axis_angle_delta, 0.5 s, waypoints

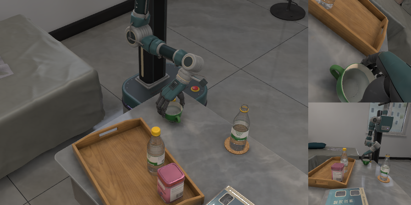R 366 -303 52, 1 0 -100, -19 -98 -1, 78, tips 15 1 125, 21 94 125, 4 93 125, -13 89 121, -27 88 110. Camera 1287 -1238 1249, -56 50 -66, 67 74 0

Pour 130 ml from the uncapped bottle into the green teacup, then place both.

position: 0.0 -0.2 1.0; rotation: 0.17 0.17 -0.97 0.3; gripper: 6.3; thumb: 0.1 1.9 0.1; index: 0.0 -1.4 0.1; middle: 0.0 -0.4 0.0; ring: 0.0 0.0 0.0; little: -0.1 0.3 -0.1
